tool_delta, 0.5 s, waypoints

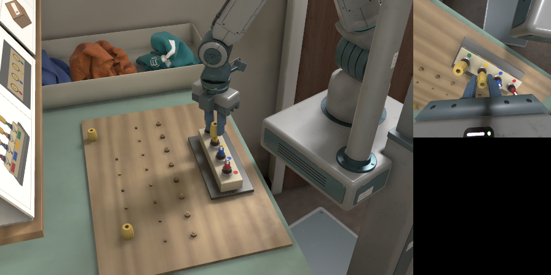R 22 754 968, 1 100 -1, 77 -1 -63, 24. Base. Camera 867, 0 63 78, 100 0 0

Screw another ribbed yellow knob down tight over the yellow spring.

R501500501501501613494 B500500500
